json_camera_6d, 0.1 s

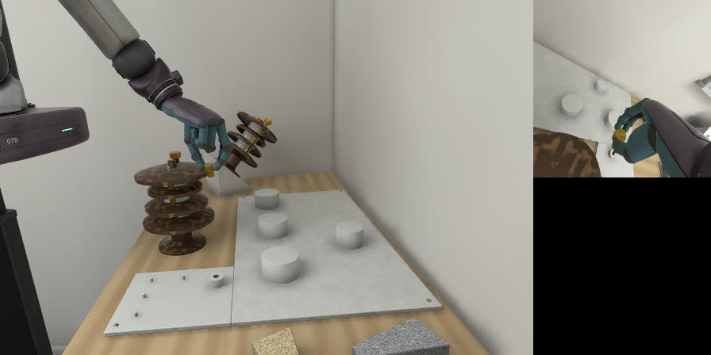R -110 -28 699, 11 96 24, 97 -4 -25, 17, tips 15 30 124, 24 60 125, 6 63 125, -10 42 56, -22 42 51. Base. Camera 1197, -5 -96 -28
{"arm": {"position": [-0.110, -0.028, 0.699], "rotation": [0.225, -0.263, 0.938, 0.968, -0.045, -0.245], "gripper": 0.017, "thumb": [0.015, 0.030, 0.124], "index": [0.024, 0.060, 0.125], "middle": [0.006, 0.063, 0.125], "ring": [-0.010, 0.042, 0.056], "little": [-0.022, 0.042, 0.051]}, "base": [0.000, 0.000, 0.000]}

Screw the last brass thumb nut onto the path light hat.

{"arm": {"position": [-0.168, -0.057, 0.716], "rotation": [0.105, -0.262, 0.959, 0.988, -0.079, -0.130], "gripper": 0.002, "thumb": [0.016, 0.045, 0.119], "index": [0.023, 0.052, 0.122], "middle": [0.006, 0.056, 0.122], "ring": [-0.010, 0.043, 0.056], "little": [-0.021, 0.042, 0.051]}, "base": [0.000, 0.000, 0.000]}
